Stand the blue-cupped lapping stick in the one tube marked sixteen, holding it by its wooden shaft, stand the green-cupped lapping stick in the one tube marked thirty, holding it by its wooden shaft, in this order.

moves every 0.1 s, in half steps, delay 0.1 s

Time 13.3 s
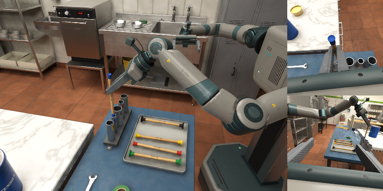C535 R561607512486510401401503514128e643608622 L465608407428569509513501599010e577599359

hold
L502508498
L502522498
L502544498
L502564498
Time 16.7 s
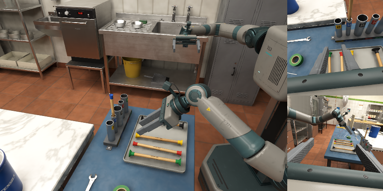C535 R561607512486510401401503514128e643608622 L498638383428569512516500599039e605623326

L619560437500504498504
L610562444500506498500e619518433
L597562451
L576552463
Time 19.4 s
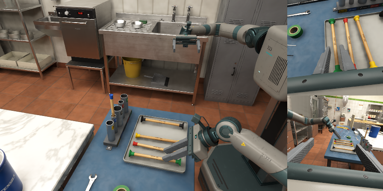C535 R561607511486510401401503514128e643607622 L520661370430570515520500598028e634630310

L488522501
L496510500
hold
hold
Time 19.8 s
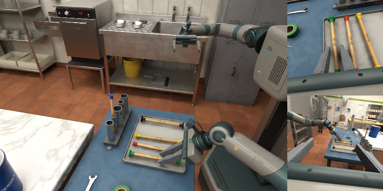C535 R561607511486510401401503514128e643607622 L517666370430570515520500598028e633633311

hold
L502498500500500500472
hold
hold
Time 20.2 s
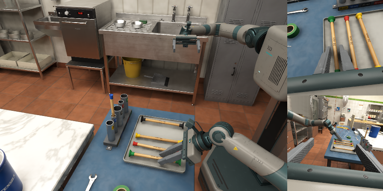C535 R561607511486510401401503514128e643608622 L517666370430570515520500598011e632633312

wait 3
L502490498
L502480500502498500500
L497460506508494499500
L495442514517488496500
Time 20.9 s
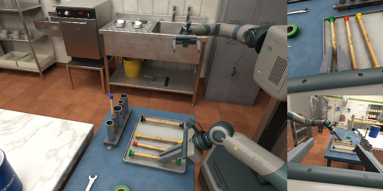C535 R561607511486510401401503514128e643608622 L517665370430570515520500598011e632632311

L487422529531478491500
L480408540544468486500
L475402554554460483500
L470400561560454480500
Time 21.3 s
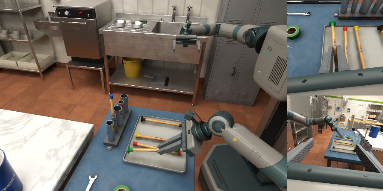C535 R561607511486510401401503514128e643608622 L515654374431570517509485598012e627630313

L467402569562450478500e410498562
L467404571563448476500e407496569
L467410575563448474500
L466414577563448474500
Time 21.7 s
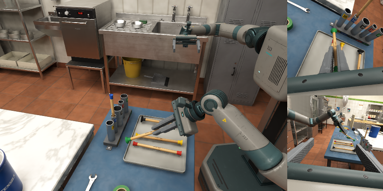C535 R561607511486510401401503514128e643608622 L509638385434572524480453586010e613629322

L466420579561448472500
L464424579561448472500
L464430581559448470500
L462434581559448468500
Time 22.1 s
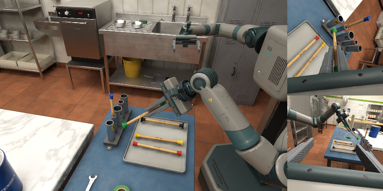C535 R561607512486510401401503514128e643608622 L503625398438573530449434555010e599626335

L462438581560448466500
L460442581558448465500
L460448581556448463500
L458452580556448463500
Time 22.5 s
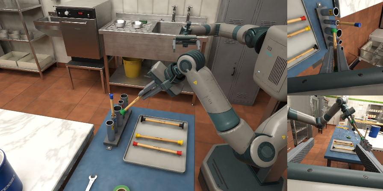C535 R561607512486510401401503514128e643608622 L497615411443573538425435513010e587622350

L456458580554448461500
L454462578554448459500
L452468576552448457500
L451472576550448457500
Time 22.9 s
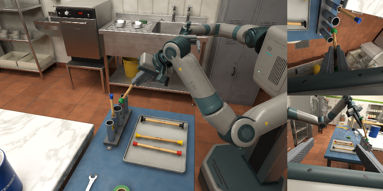C535 R561607512486510401401503514128e643607622 L489608425448573544415457471010e578617366

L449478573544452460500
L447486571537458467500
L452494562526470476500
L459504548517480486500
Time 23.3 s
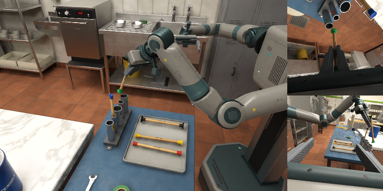C535 R561607512486510401401503514128e643607622 L480604438453573550420489441010e573610380

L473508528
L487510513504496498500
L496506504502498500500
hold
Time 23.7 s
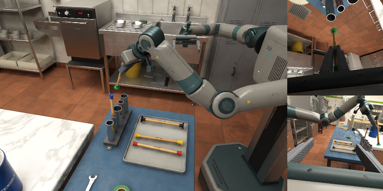C535 R561607512486510401401503514128e643607622 L475605444454572551425499434010e571607387

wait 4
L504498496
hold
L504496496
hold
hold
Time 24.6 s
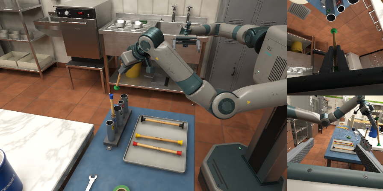C535 R561607512486510401401503514128e643607622 L475606444454572551425499433010e571607387

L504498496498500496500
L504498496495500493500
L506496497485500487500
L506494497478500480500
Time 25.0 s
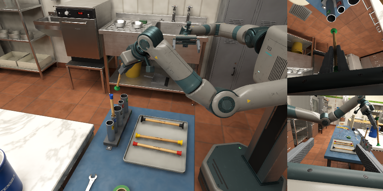C535 R561607512486510401401503514128e643607622 L475606444455574550425500434010e571606388

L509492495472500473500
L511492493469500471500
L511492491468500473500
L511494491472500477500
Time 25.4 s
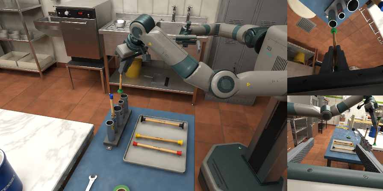C535 R561607512486510401401503514128e643607622 L475606444467587538425501434010e569591395

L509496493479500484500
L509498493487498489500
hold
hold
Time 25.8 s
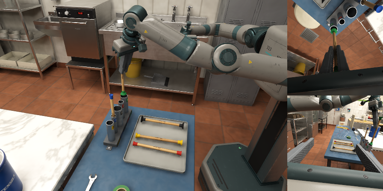C535 R561607512486510401401503514128e643607622 L476605443476593528425501434010e570573406

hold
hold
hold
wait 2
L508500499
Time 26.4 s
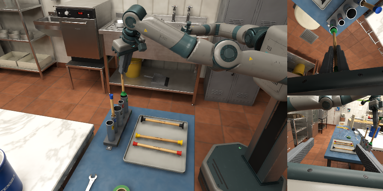C535 R561607512486510401401503514128e643607622 L476605443477593527425501433010e571570408

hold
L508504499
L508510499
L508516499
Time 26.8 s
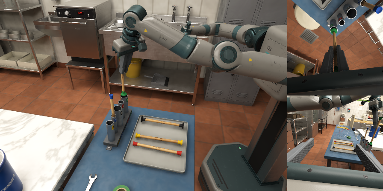C535 R561607512486510401401503514128e643607622 L476606443477593527425501433010e571571407

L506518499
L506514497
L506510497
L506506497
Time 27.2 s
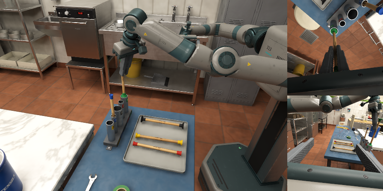C535 R561607512486510401401503514128e643607622 L476609443477593527425501433010e570575406

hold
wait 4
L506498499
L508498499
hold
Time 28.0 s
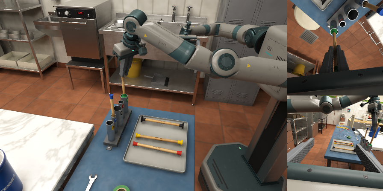C535 R561607512486510401401503514128e643607622 L476609443477593527425501433010e570577405

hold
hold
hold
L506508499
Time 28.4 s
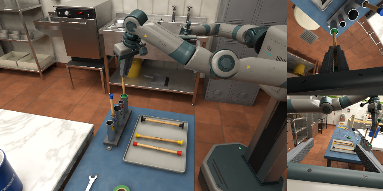C535 R561607512486510401401503514128e643607622 L476609443476593527426500433010e569577405

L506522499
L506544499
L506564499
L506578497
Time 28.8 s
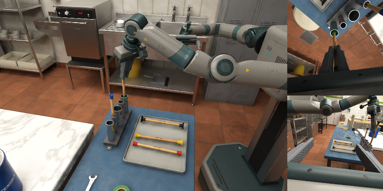C535 R561607512486510401401503514128e643607622 L477615443476593527425500433010e569584403

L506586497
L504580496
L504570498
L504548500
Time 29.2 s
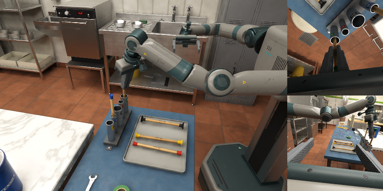C535 R561607512486510401401503514128e643607622 L477627443476593527425501433010e569594401

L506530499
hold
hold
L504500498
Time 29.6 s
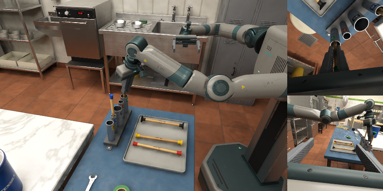C535 R561607512486510401401503514128e643607622 L477633443476593527425500433010e569599400

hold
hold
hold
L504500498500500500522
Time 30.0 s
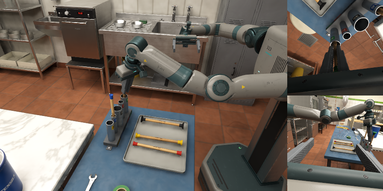C535 R561607512486510401401503514128e643607622 L477633443476593527425500433010e569599400

hold
hold
hold
L504492496
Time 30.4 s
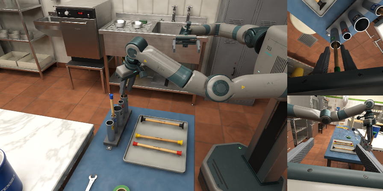C535 R561607512486510401401503514128e643607622 L477633443476593527425500433032e569599400

L507484495
L511468489
L518448484
L522428476
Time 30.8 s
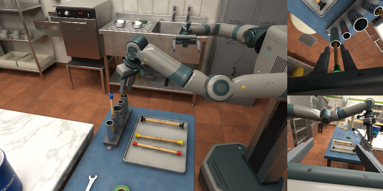C535 R561607512486510401401503514128e643607622 L477630442476593527425500433032e569598399

L529412471
L531406469500502500523
L531410467
L529426471500500498540
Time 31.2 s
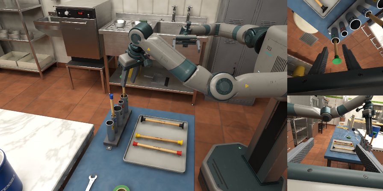C535 R561607512486510401401503514128e643607622 L481617438476593527425500434055e569594395

L522444476500500498540
L515464485500500498540
L509480491500500500533
hold
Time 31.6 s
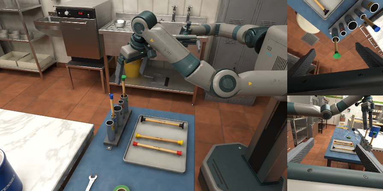C535 R561607512486510401401503514128e643607622 L484608434477593527425501434128e569590393

hold
L504498498
hold
hold
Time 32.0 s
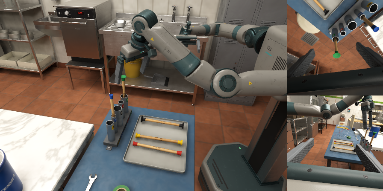C535 R561607512486510401401503514128e643607622 L484607434477593527425500433128e569589392

hold
hold
hold
hold
